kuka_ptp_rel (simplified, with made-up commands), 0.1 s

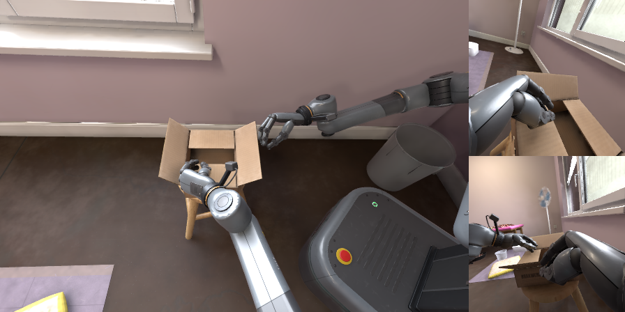R joints 30 39 -64 89 -15 11 108, 527 70 428, -11 82 -57, 85 37 37, 2, tips 17 38 123, 24 56 124, 6 57 125, -14 57 121. L joints 9 58 -40 96 -14 -20 144, 627 269 408, 51 -64 -57, -77 -64 3, 3, tips 17 -37 124, 24 -57 125, 6 -57 125, -13 -57 121. Torso joints 220. Camera 338 469 970, 35 -44 -83, -73 -68 5

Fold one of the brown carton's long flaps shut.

R: PTP_REL {A1 2.48, A2 -1.14, A3 -0.92, A4 -1.56, A5 0.76, A6 -0.42, A7 0.89}
R: GRIP(3.2)
L: PTP_REL {A1 0.02, A2 -0.02, A3 -0.02, A4 -0.05, A5 0.02, A6 0.03, A7 -0.01}
L: GRIP(3.3)
